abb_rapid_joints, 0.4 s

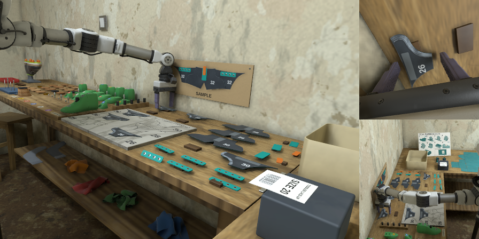R joints -6 91 105 50 80 79 62, 886 -209 28, 0 1 -100, -97 25 0, 80. Torso joints 635. Base. Camera -160 -944 280, 83 51 -24, 53 -84 6
MoveAbsJ [-6.2,91.0,104.9,50.0,79.9,79.5,61.9], vmax, fine, tool0;
g_MoveTo 80.2;
Set_torso [635.0];
Set_base [0.0,0.0,0.0];

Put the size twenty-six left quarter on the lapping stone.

MoveAbsJ [-5.7,90.1,105.2,49.0,80.2,78.7,62.2], vmax, fine, tool0;
